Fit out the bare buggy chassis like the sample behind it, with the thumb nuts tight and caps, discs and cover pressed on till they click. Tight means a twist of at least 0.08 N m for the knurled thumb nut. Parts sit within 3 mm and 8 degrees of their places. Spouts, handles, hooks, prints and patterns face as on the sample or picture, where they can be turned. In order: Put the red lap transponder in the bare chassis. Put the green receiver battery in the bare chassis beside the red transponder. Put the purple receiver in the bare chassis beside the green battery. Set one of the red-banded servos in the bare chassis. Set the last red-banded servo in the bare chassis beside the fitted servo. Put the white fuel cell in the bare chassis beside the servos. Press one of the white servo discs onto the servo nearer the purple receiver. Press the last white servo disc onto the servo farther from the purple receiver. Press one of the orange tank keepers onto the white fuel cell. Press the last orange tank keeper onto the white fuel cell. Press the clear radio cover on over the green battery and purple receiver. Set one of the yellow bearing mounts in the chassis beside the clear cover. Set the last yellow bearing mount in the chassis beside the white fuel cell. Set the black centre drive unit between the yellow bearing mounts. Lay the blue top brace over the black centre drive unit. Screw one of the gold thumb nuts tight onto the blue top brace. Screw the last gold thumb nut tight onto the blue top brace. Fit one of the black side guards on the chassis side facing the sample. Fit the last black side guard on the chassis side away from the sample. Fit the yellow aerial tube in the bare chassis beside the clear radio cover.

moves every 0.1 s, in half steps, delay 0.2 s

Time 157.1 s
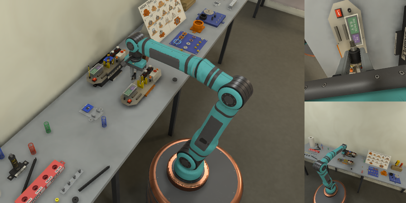C547 R496786569499600500413499550024

R521526516502500499500
R509514507
hold
hold
hold
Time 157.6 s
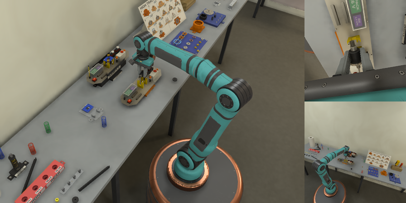C547 R502790575500600500414500550024

R502504499
R502510499
R502514499
R502516499
R503522501
R502530499
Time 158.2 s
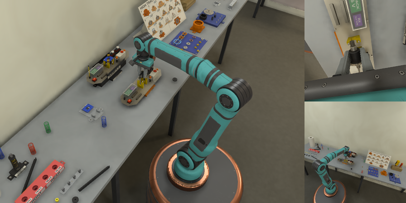C547 R502792575500600500414500550024

R502530499
R502528499
R502532499
R502540499
R502544499
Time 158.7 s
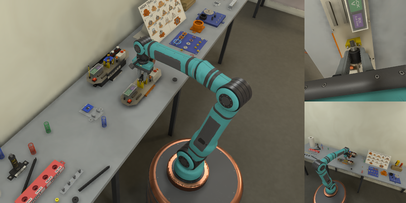C547 R502798575500600500414500550024

R502538499
R502524499
hold
hold
hold
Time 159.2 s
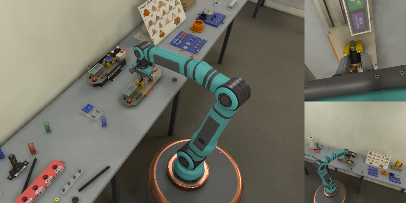C547 R502806575500600500414500550024

R502500499500498500510
R502500499500498500506
hold
hold
hold
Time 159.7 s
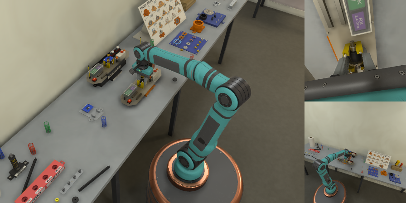C547 R502806575500600500413500550030

hold
R502478499
R502456499
R501432497
R497420495
R476424482
R451440466500502500519
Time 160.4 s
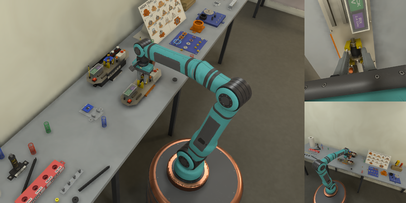C547 R502796575500600500413500550030

R421466446
R400490435
R388504426
R383510422
R383512422498502501500
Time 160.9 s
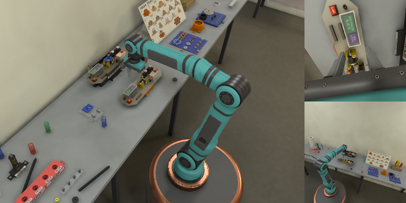C547 R484791563500600500414500550049

R383514422
R384512422
R383512421499502503500
R383512421
R383514421
